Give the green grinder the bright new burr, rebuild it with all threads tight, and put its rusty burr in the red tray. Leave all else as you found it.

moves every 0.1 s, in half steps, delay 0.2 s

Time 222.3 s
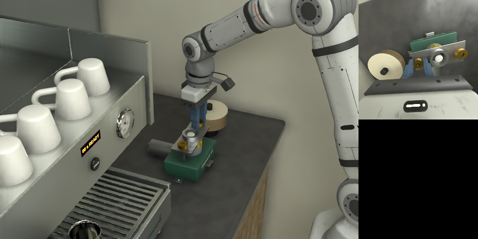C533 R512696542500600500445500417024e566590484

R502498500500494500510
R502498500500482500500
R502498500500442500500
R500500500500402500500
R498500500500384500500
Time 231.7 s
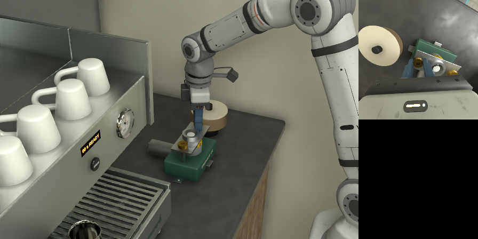C533 R511696542499600500494500400025e566590484

hold
hold
hold
R500500500500504500511
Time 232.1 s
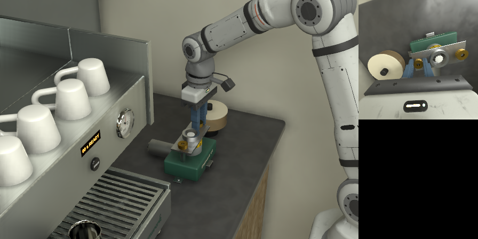C533 R512696542500600500445500416023e566590484

hold
hold
hold
hold
hold
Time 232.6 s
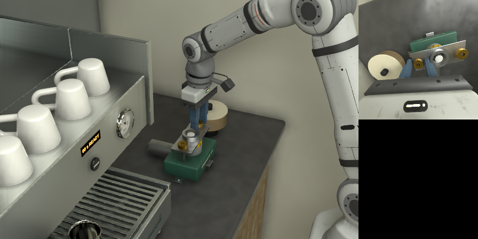C533 R512697542500600500444500417034e566590484

R500488500500498500500
R500470500500494498500
R506462503499470496540
R515466508496434489540
R524476516495408483540
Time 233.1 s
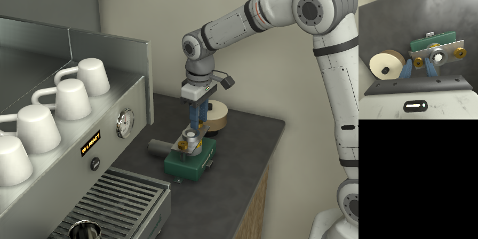C533 R512692542501600500448500415034e567589483

R529486519497400481540
R531492523501400482540
R531496525505400483540
R530500527507400483540
